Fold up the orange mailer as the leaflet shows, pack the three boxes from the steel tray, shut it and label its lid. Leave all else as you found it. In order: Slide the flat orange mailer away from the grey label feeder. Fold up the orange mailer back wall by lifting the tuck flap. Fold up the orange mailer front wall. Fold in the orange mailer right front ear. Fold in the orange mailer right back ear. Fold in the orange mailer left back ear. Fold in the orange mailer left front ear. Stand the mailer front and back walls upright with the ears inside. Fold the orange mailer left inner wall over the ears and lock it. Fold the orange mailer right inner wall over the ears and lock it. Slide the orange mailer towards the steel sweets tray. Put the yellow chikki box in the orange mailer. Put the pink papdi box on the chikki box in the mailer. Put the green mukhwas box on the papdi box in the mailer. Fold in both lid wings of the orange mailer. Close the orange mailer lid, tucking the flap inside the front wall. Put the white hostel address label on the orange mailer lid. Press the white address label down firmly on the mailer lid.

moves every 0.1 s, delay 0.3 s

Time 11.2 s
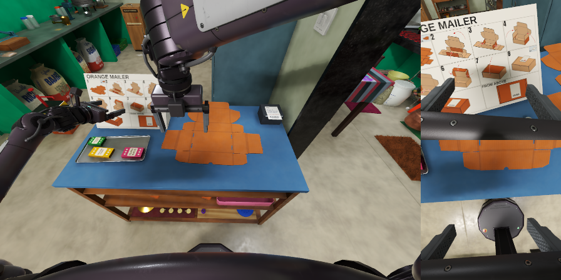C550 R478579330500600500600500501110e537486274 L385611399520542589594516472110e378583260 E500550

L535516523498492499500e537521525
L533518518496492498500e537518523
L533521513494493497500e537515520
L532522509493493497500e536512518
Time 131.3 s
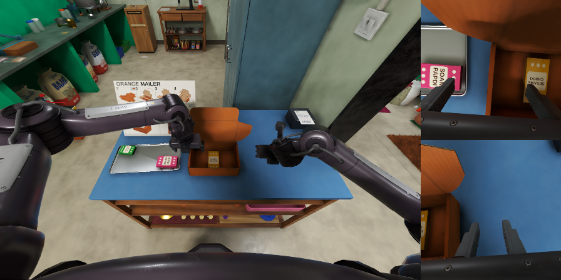C550 R553632350502580560600498498035e614585266 L469641357500596527600500500110e409555306 E500550

L451507498502500500500e472498476
L470503498e484499485
L490500499e496500496
hold
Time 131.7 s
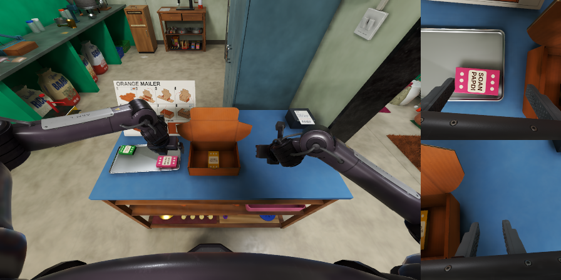C550 R553632350502580560600498498035e614585266 L447644357500595530600500500110e392555295 E500550

hold
hold
hold
L500514498
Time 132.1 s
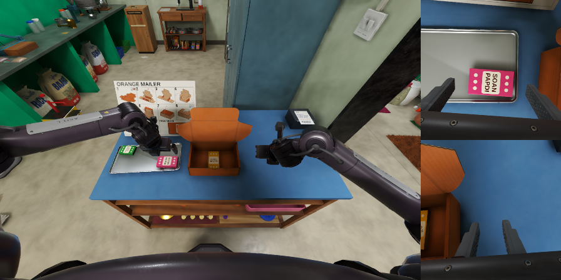C550 R553633350503580560600498498035e614585266 L442645357500595531600500499110e387554291 E500550

L501528497500499500500
L501531497
L501526497
L500522498
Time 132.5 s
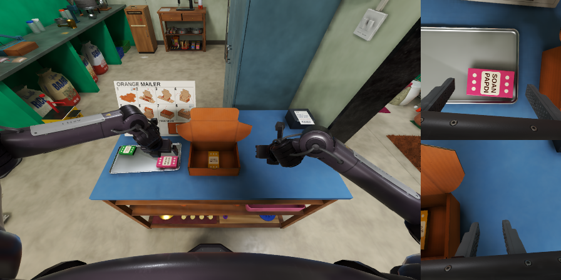C550 R553633350503580560600498498035e614585266 L442650357500595530600501500110e388556291 E500550

L499519498500500500497
L500513499
L500507499
hold
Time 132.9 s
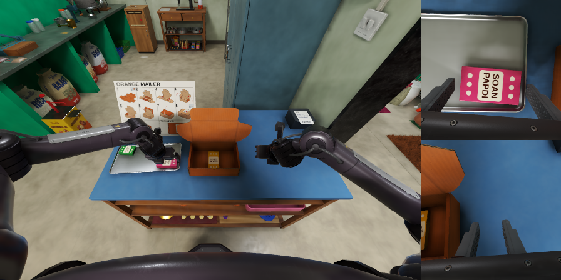C550 R553633350503580560600498498035e614585266 L442661356499595530600501500110e390561292 E500550

L500500499500500500497
L500499499
L500499499500500500497
hold
